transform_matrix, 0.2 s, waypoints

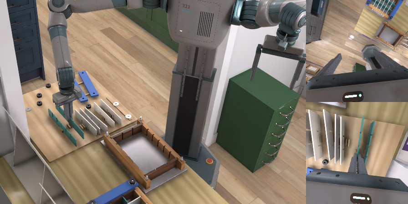R 505 -493 930, 0 0 -100, 82 -57 0, 3. L 577 358 1454, 0 0 -100, 0 -100 0, 128. Base. Camera 1837 225 2320, -74 -17 -65, -28 96 7
right matrix: 0.573 0.820 -0.003 0.505 0.820 -0.573 -0.001 -0.493 -0.003 -0.002 -1.000 0.930; gripper: 0.003
left matrix: 1.000 0.000 -0.003 0.577 0.000 -1.000 0.000 0.358 -0.003 0.000 -1.000 1.454; gripper: 0.128
base: 0.000 0.000 0.000

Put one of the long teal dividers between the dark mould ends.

right matrix: 0.573 0.819 -0.001 0.510 0.819 -0.573 -0.002 -0.408 -0.002 0.001 -1.000 1.001; gripper: 0.000
left matrix: 1.000 0.000 -0.001 0.576 0.000 -1.000 -0.001 0.358 -0.001 0.001 -1.000 1.454
base: 0.000 -0.001 0.000
